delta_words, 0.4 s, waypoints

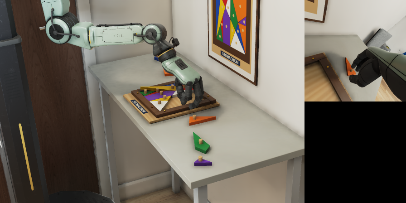R 79 764 1584, -1 100 0, 75 1 -66, 23, tips 20 35 148, 31 77 149, 8 77 150, -14 49 79. Base. Camera 834, -3 43 90, 100 6 0

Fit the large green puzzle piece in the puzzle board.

R right 13 down 1 near 85 ccw 27 close 1t500499500i500500500m500501500r500500500 B500500500
